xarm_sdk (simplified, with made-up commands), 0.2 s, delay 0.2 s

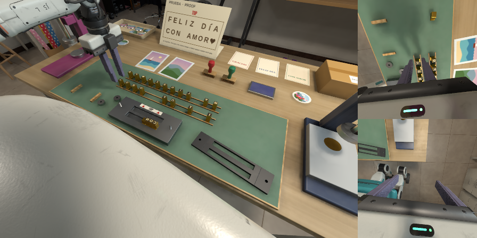R 270 -336 1039, 0 0 -100, 0 -100 0, 128. L 389 522 819, 0 0 -100, 99 12 0, 30. Base. Head 35 53. Camera 131 42 1179, 49 35 -80, 58 -82 0
right.set_servo_cartesian([270.1, -336.3, 1039.1, -180.0, 0.0, 0.0])
right.set_gripper_position(850)
left.set_servo_cartesian([389.2, 522.1, 818.7, 180.0, 0.0, 96.9])
left.set_gripper_position(198)
base.move(0.0, 0.0, 0.0)
head.move(35.1, 53.0)

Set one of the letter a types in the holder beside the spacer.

right.set_servo_cartesian([270.2, -335.9, 1039.1, -180.0, 0.0, 0.0])
left.set_servo_cartesian([389.3, 522.2, 798.7, 179.9, 0.1, 96.9])
base.move(-0.1, 0.0, 0.0)
